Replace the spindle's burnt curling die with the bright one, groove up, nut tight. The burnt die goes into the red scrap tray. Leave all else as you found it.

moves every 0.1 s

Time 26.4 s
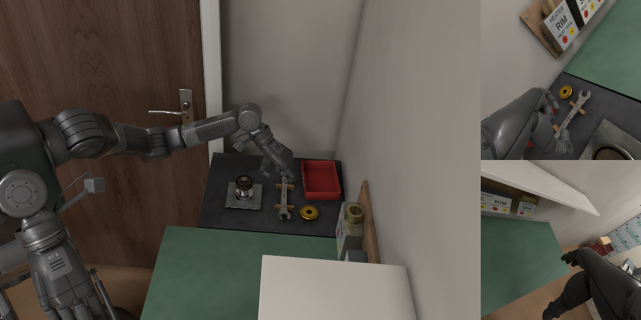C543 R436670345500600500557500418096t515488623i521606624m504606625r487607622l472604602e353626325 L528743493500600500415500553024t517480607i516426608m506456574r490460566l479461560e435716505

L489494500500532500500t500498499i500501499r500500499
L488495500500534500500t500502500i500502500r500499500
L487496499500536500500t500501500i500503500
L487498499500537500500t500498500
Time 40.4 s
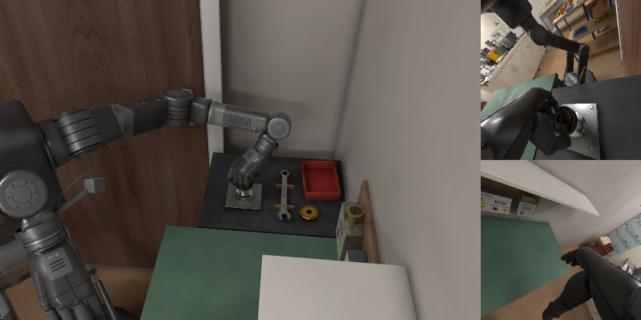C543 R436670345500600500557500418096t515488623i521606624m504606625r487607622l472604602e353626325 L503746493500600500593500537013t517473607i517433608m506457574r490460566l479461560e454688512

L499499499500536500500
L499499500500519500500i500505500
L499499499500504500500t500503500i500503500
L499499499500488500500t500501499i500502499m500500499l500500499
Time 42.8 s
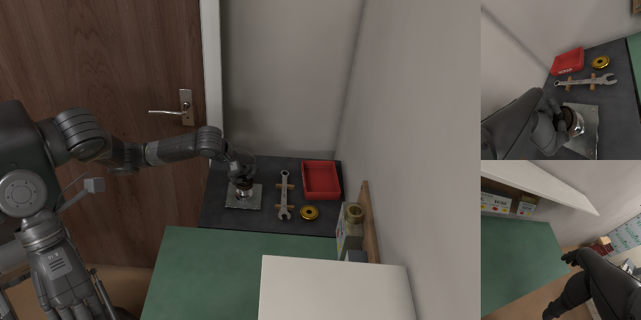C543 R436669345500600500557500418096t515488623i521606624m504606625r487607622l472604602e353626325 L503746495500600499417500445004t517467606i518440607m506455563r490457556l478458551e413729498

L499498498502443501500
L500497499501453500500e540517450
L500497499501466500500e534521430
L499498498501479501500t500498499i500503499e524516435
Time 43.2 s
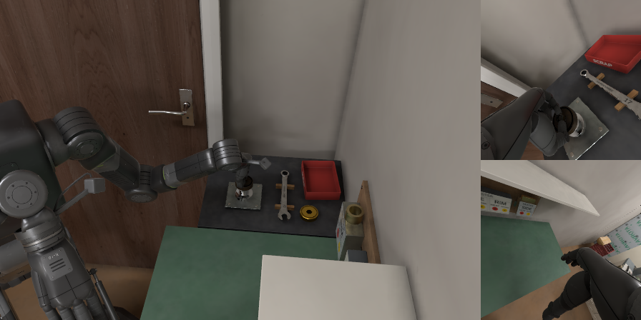C543 R436670345500600500557500418096t515488623i521606624m504606625r487607622l472604602e353626325 L503746495502600499478499402005t517468606i518441607m506455563r490457556l478458551e428737477

L499498498501492502500t500499500i500499500e514507461
L499498499501506501500t500501500
L499499500501519501500t500502499i500499499
L500499501501532500500t501503500i500499499
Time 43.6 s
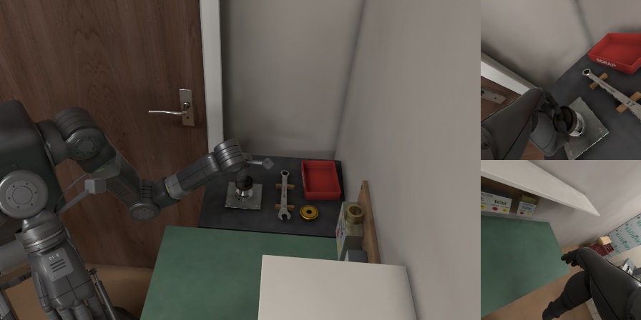C543 R436670345499600500557500418096t515488623i521606624m504606625r487607622l472604602e353626325 L503746494500600500479500402006t517468606i518438608m506455563r490457556l478458551e429739469

L500499500500545500500t501504501i500498499
L500498500500554500500t500506501i499495500m500501504r500502504l500502502
L500498500500558500500t499504500i499495501m500500506r500501503l501503503e464490541
L500498500500558499500t499501500m500500506r500502507l500501504
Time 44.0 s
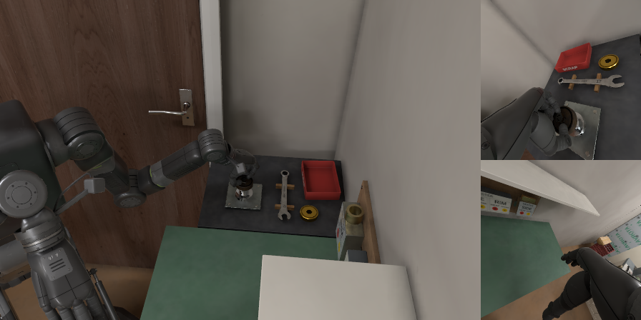C543 R436670345500600500557500418096t515488623i521606624m504606625r487607622l472604602e353626325 L503746495499600500417499444015t517474607i517434607m506456566r490458558l478460553e416738482

L501498499499558499500m500500506l500501503
L501499499499558499500t500499500m500501505r500500504l500500502
L501498499500558499500m500501504r500500502l501500502e499474541
L501498499500558499500r500500502
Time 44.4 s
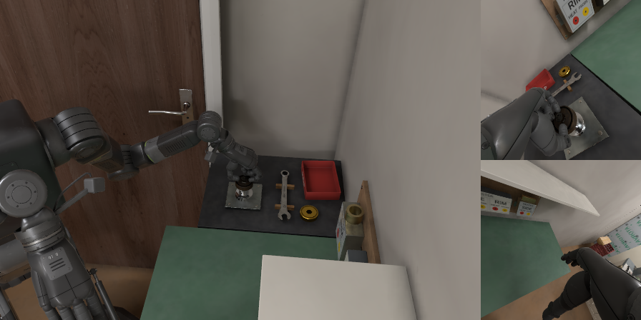C543 R436670345500600500557500418096t515488623i521606624m504606625r487607622l472604602e353626325 L503746495499600501402499522014t517474607i517432608m506456573r490459564l478461556e410728500

L501498498499559500500l500500502e522472530
L501498498499559500500r500500502l500500502
L501499497499558500500r500501501
L500499497500558500500l500500502
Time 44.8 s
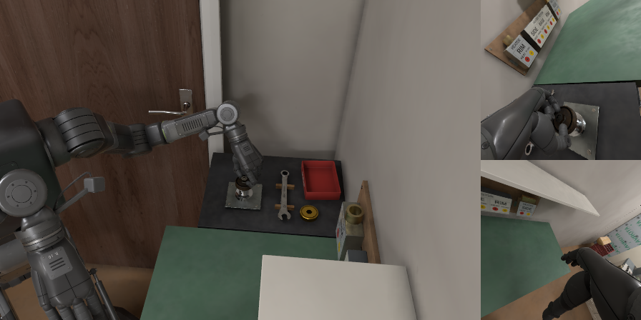C543 R436669345500600500557500418096t515488623i521606624m504606625r487607622l472604602e353625325 L504746494499600500450500587014t517474607i517432608m506456574r490459566l478461558e421716510

L500498497500557499500
L499498497500558499500e545460512
L499498497500558500500l501500500e545455509
L499499498500557500500e544454503
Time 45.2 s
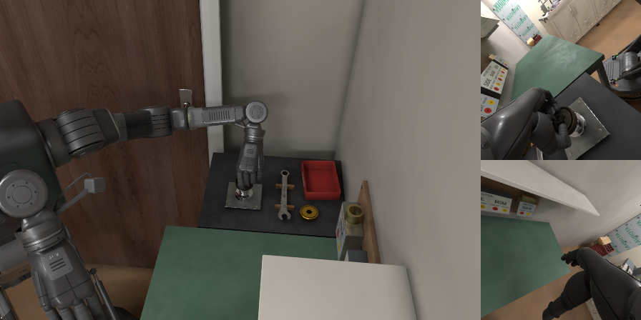C543 R436670345500600500557500418096t515488623i521606624m504606625r487607622l472604602e353626325 L504746494500600500530500595014t517474607i517432608m506456574r490460566l478461560e439701515

L499499498500557500500
L498499499500557500500
L498498499500557500500e530474490
L498498499500552500500t501495500i501505500
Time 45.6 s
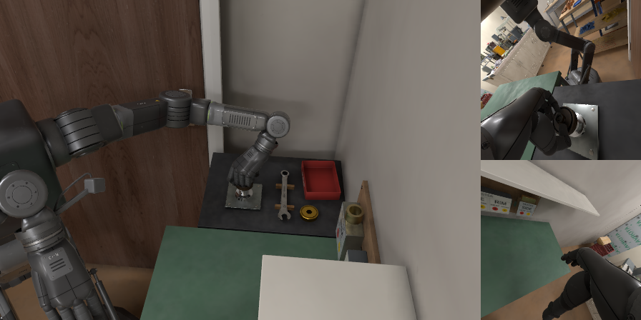C543 R436670345500600500557500418096t515488623i521606624m504606625r487607622l472604602e353626325 L503746493500600500585500553014t517474607i517432608m506456574r490460566l479461560e453688512

L498498499500540500500
L499498499500526500500t500496500i500505500
L499499499500512500500t500499500i501505500
Lt499502499i500501499
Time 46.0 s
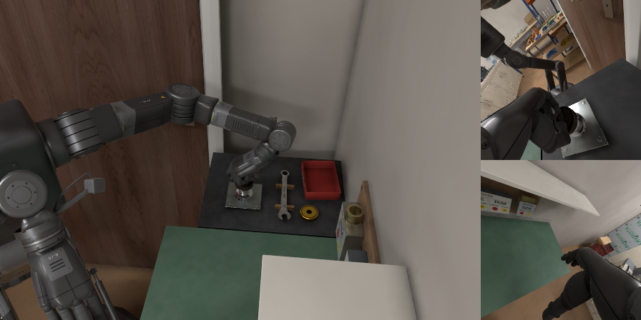C543 R436670345500600500557500418096t515488623i521606624m504606625r487607622l472604602e353626325 L503746493500600500600500504007t518470607i518438608m506456574r490460566l479461560e457684511

Lt500500498i501502498m500500499r500499498l500500499
Lt500498498i500502498m500500497r500500497l500500497
Lt500496499i500504499
L499499499500498500500t500496499m500500497r500500497l501500497
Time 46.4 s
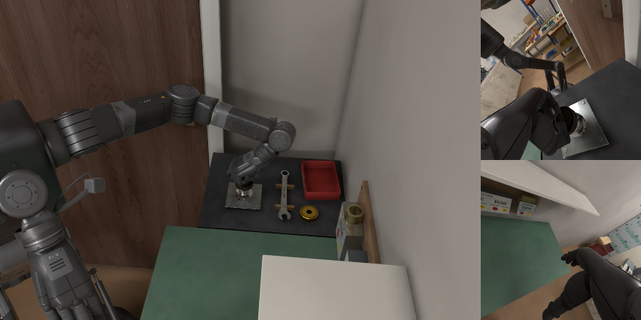C543 R436670345500600500557500418096t515488623i521606624m504606625r487607622l472604602e353626325 L503746493500600500600500504006t518469606i518440607m506456571r490460563l479461557e457684511

L499498499500495500500t500496499i501504499m500500497r500500497
L499498499500486500500i501505499m500500497l501499498
L500499499500476499500t500496498m500500497r500500497l500500498
L500499500500461499500m500500497l500500498
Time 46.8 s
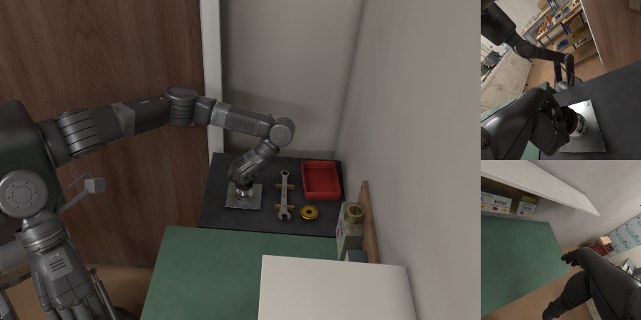C543 R436670345500600500557500418096t515488623i521606624m504606625r487607622l472604602e353626325 L503746493500600500596500528005t517468606i519440608m507456567r490460560l479460554e456686511

L500499500500450500500i501505498m500500497r500499497l500500498e482517507
L500499500500443500500m500500497l500499498
L500499500500442500500t501496498i501506497m500500497
L499499500500442500500m500499498r500499499l500499499e459525512
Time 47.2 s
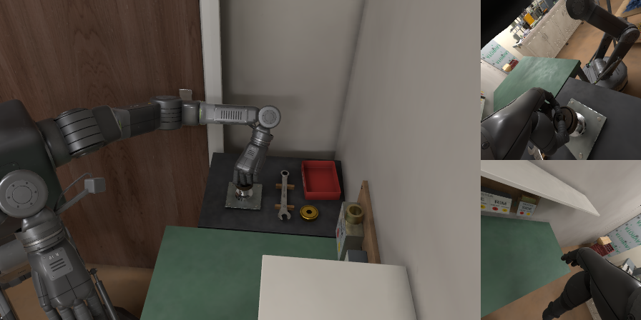C543 R436670345500600500557500418096t515488623i521606624m504606625r487607622l472604602e353626325 L504746494500600500547500588004t517468606i519440607m507456564r490459557l479459552e445695515

L499499500500443500500l500499499
L499499500500442500500r499499499
L499499500500442500500
L499499500501442500500
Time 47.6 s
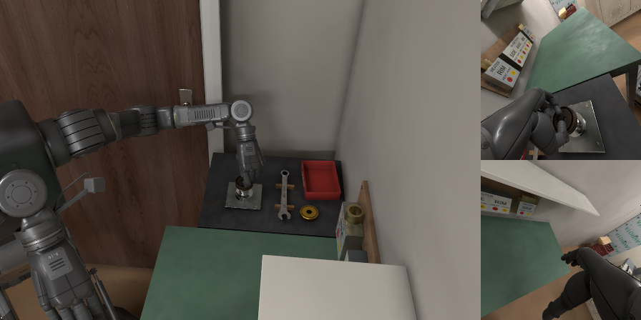C543 R436669345500600500557500418096t515488623i521606624m504606625r487607622l472604602e353626325 L504746494499600499466500594005t517467606i519440607m507455563r490458556l478458551e426705518

L498499500501443499500r500498499
L498499499501443499500
L498499499500442499500
L498499499500442500500
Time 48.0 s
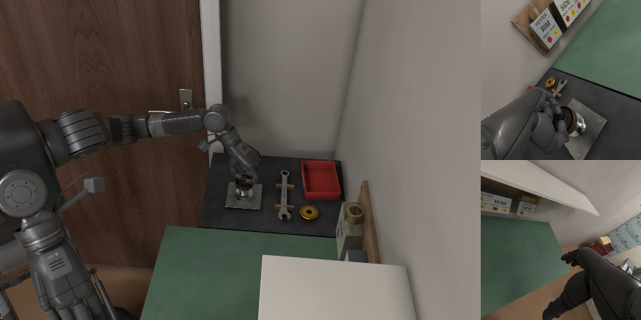C543 R436669345500600500557500418096t515488623i521606624m504606625r487607622l472604602e353626325 L504746495499600500413500549004t517467606i519440607m507455563r490457556l478458551e409712516

L498499499501443500500e488527477
L498499499501442500500
L498499498501442500500
L498499498502442500500
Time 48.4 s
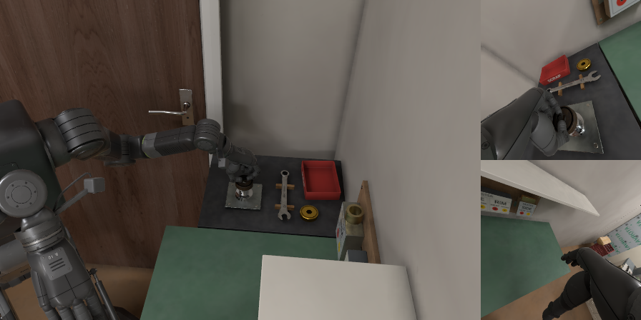C543 R436670345500600500557500418096t515488623i521606624m504606625r487607622l472604602e353626325 L503746495500600499408499461004t517467606i519440607m507455563r490457556l478458551e408724505

L499499498502442501500
L499498498501442501500
L499498498501444500500
L500497499502455500500e539518445
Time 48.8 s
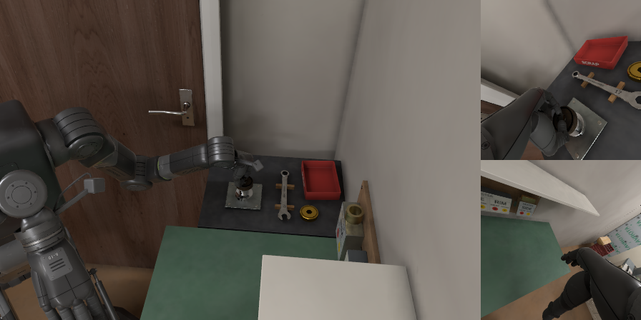C543 R436670345500600500557500418096t515488623i521606624m504606625r487607622l472604602e353626325 L503746495501600499463500407004t518467606i519440607m507455563r490457556l478458551e422733490

L500497499502466501500t501497499i500505498e534521426
L499498498501481501500t500498499i500502499e523514438
L499498499501494501500t500500499i500499500e510506468
L499498500501509501500t500501500
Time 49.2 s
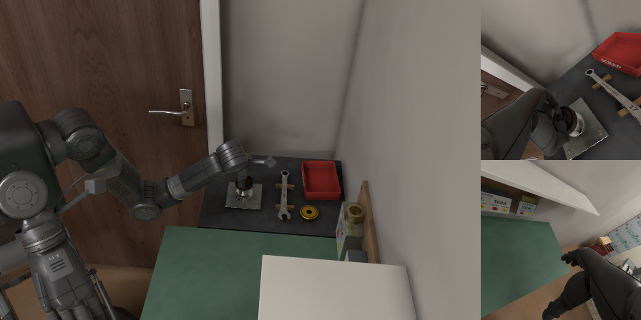C543 R436670345499600500557500418096t515488623i521606624m504606625r487607622l472604602e353626325 L503746494500600500484500401006t517468606i518439608m507455563r490457556l478458551e431739467

L499498500501521501500t500502500i500499500
L499499500500535500500t500503500i500498500
L500499500500548500500t500504501i500496500
L500499500500556500500t500506500i500494499m500501505r500502504l500501501
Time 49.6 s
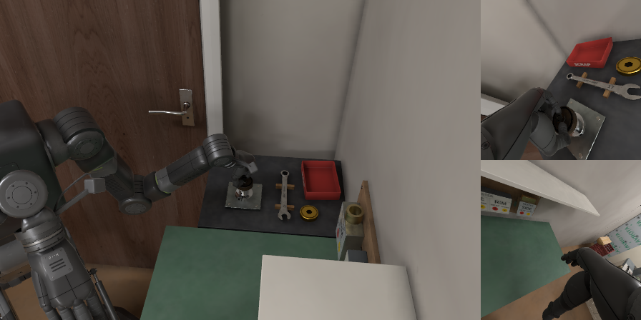C543 R436670345500600500557500418096t515488623i521606624m504606625r487607622l472604602e353626325 L503746494499600500443499418010t517471606i518436608m507455563r490457556l478458551e422739474

L500498500500558499500t500503500i499495500m500502507r500501503l501502505e465489542
L500498500500558499500i499498500m500502507r500502507l500501504
L501498500500558499500m500500506r500501504l500501503
L501499499500558499500m500499504r500500504l500500502
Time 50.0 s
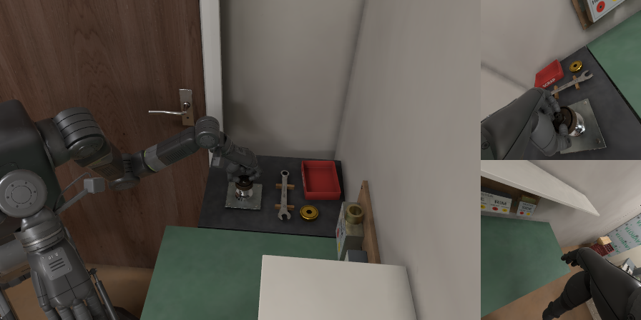C543 R436670345500600500557500418096t515488623i521606624m504606625r487607622l472604602e353626325 L503746495499600501400499496014t517474606i517432607m507457572r490459562l478460556e411733492

L501498499499558499500m500499503r500500502e501474539
L501498499499558500500r500500502l501500502
L501498498500558500500r500500502
L501498498500557499500r500500502l500500502e532472523
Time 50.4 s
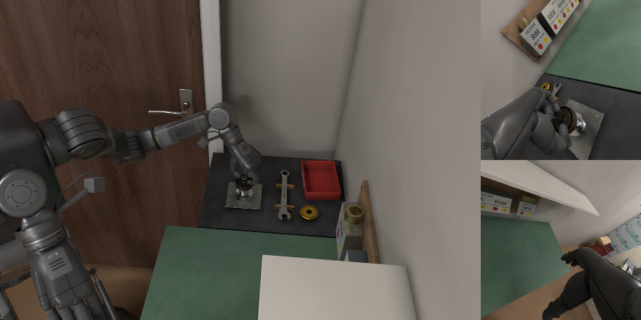C543 R436669345500600500557500418096t515488623i521606624m504606625r487607622l472604602e353626325 L504746495500600501429499570014t517474606i517432607m507456574r490459565l479460558e415722507

L500498497499558499500r500501501
L500498497499558500500r500501501
L500499497500558500500
L500498498500558500500e545457512
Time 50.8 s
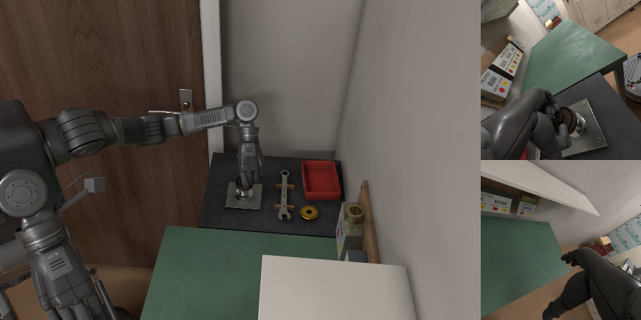C543 R436670345500600500557500418096t515488623i521606624m504606625r487607622l472604602e353626325 L504746494500600500504500600014t517474606i517432607m507456574r490460566l478460559e431710512

L499498498500558500500l501501501e544450511
L498499498500557500500e543454503
L498499498500557499500
L499498498500557499500
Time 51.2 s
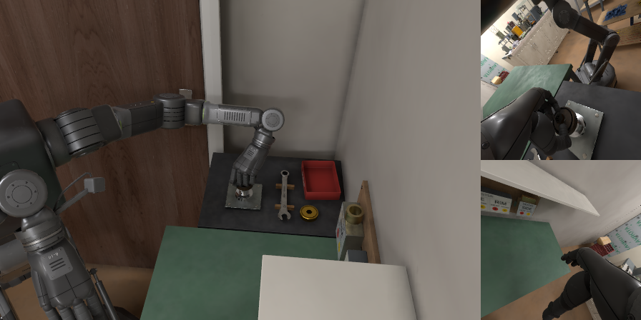C543 R436670345500600500557500418096t515488623i521606624m504606625r487607622l472604602e353625325 L503746494500600500575500566014t517474606i517432607m507456574r490460566l479461560e448693514

L499498498500557500500t500499500i500501500
L499499499500549500500t500495500i500505500e522480492
L498499499500538500500
L498499499500522500500i500505500
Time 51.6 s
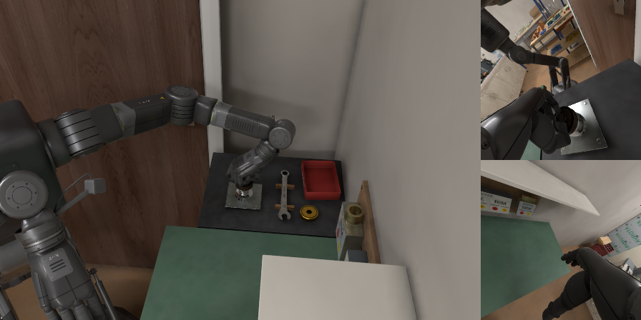C543 R436670345500600500557500418096t515488623i521606624m504606625r487607622l472604602e353626325 L503746493500600500600500508009t518470607i518437608m507456574r490460566l479461560e456685511

L499498499500507500500t500499500i501505500
L499498500500491500500t500502499i500501499
L499499499500479500500t500499498i500502498m500500499r500500498l500499499e495504502
L500499499500465500500t500497498i501503498m500500497r500500497l501500497
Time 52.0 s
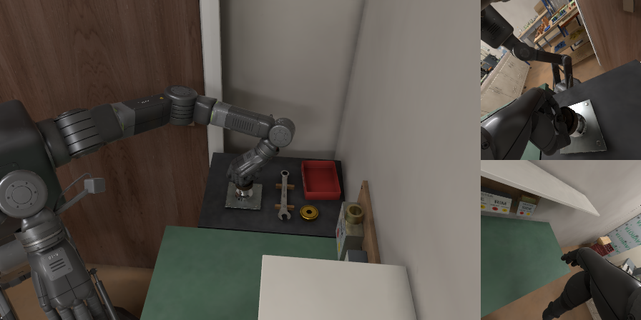C543 R436670345500600500557500418096t515488623i521606624m504606625r487607622l472604602e353626325 L503746493500600500597500524008t518470606i518439607m507456573r490460565l479461559e456685511

L501499500500452500500t501495499i501505499
L500499500500444500500m500500497r500500497l501500497e475520510
L500499500500442500500t501496499i501505498m500500497r500500497
L500499500500443500500m500500497r500500497l500500497
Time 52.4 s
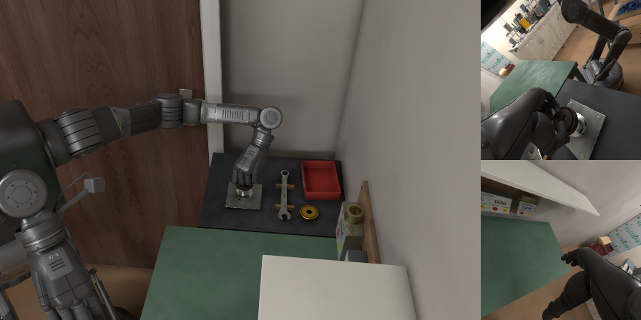C543 R436669345500600500557500418096t515488623i521606624m504606625r487607622l472604602e353626325 L504745493500600500552500585005t518468606i519440607m507456569r490460562l479461556e446693515

L500499500500443500500t501494498i501506498m500500497r500500497l500500498
L499499500500442500500t500495498m500500497r500500497l500500498
L498499500501442500500m500500497r500499497l500499498
L498500500501442500500e449521503
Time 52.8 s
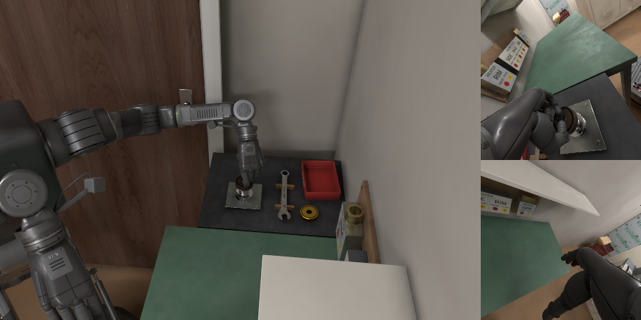C543 R436670345500600500557500418096t515488623i521606624m504606625r487607622l472604602e353626325 L504745494499600500473500596004t517467606i519440608m507456566r491460558l479460553e428704518

L499500500500442499500i501506497m500500497l500499498
L498500500500442499500m500499498r499499499
L498499499501442500500
L498500499501443500500e473521485
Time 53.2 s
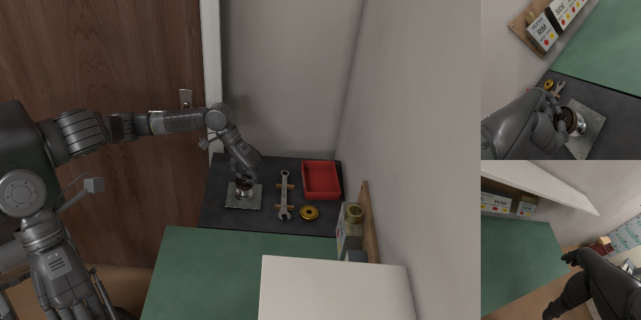C543 R436669345500600500557500418096t515488623i521606624m504606625r487607622l472604602e353626325 L504745495499600500411499546004t517467606i519440608m507455563r490459557l478459551e410711517

L498500499501443500500t502496498i500507497m500499499r500499499l500499499
L498499498501442500500e497532471
L498499498501442500500
L498499498501442500500
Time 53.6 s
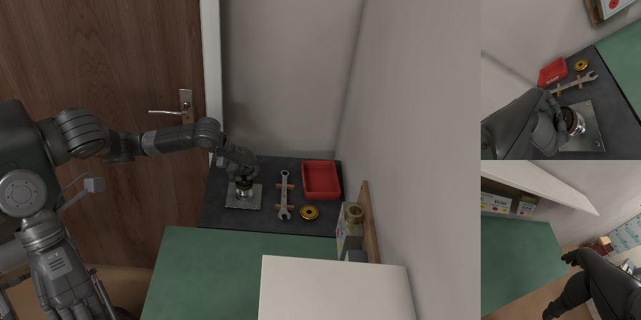C543 R436670345500600500557500418096t515488623i521606624m504606625r487607622l472604602e353625325 L503745495500600499406499467005t518467606i518440607m507455562r490458556l478459551e407723506

L498499498501442500500
L499499498501442500500
L499499498502442501500
L500498499502451501500e543518450
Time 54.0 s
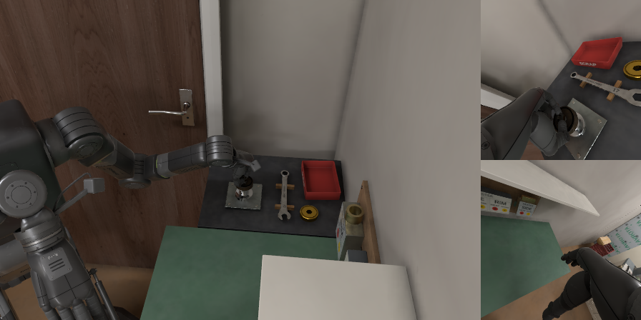C543 R436670345500600500557500418096t515488623i521606624m504606625r487607622l472604602e353625325 L503745495501600499459500409005t518467606i518440607m507455562r490458556l478459551e421732491

L500498499501463501500e537522427
L499498498500477501500e527517430
L499499498501488501500
hold
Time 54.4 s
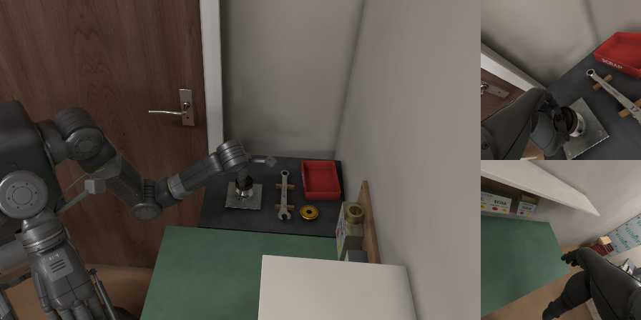C543 R436670345500600500557500418096t515488623i521606624m504606625r487607622l472604602e353626325 L502745494501600500487500401005t518467606i518440607m507455562r490458556l478459551e432738468

L499498499501500501500
hold
Lt500497499i501505498r500499500
L500499499500502500500t500499499i500502499e500501495
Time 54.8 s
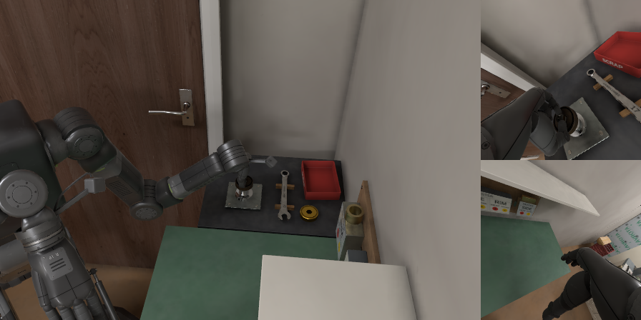C543 R436670345500600500557500418096t515488623i521606624m504606625r487607622l472604602e353626325 L502745494500600500487500401005t518467606i518440608m507455562r490458556l478459551e432738468

L500499499500504500500t500501500i500499500r500501500e499502493
L499499499500512500500t500501500r500501500
L499499500500523500500t500502500i500499500
L500499500500538500500t500503500i500498500
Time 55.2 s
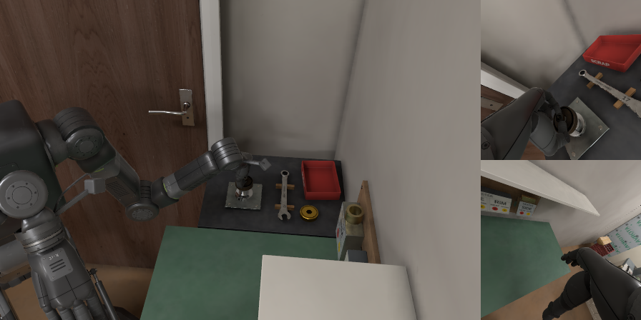C543 R436670345500600500557500418096t515488623i521606624m504606625r487607622l472604602e353626325 L503745494500600500470500405007t518469606i518438608m507455562r490458556l478459551e429739468

L500499500500550500500t500506500i500495499m500500501r500500501l500500501
L500499500500556499500i499494499m500501505r500500503l501502503e463495539
L500499500500557499500t499502500i499496500m500502507r500501503l500501504
L500498500500558499500m500502507r500501507l501503504
